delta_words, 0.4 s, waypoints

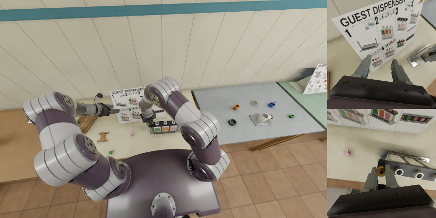R -101 723 374, 1 100 0, 89 0 45, 23. L -349 642 443, 39 74 55, 82 -1 -58, 56. Base. Camera 1716, 0 82 57, 100 0 0

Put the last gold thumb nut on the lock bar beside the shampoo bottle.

R right 1 down 6 tipaway 0 close 23 L right 0 B500500500
